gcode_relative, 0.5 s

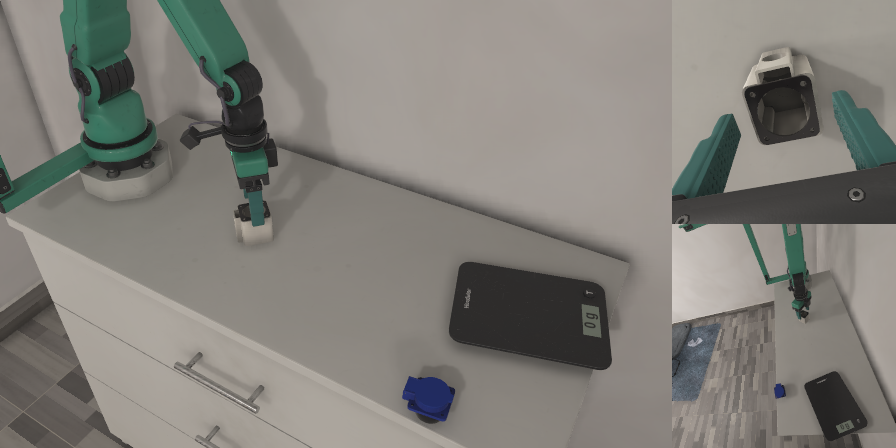R 330 -17 66, 0 0 -100, -73 68 0, 70. Camera 877 -633 679, -41 66 -63, 85 52 -1

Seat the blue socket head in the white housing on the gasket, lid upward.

G91 G1 X85.2 Y-35.0 Z20.5 A0.0 B-3.5 C-6.2 S70.0
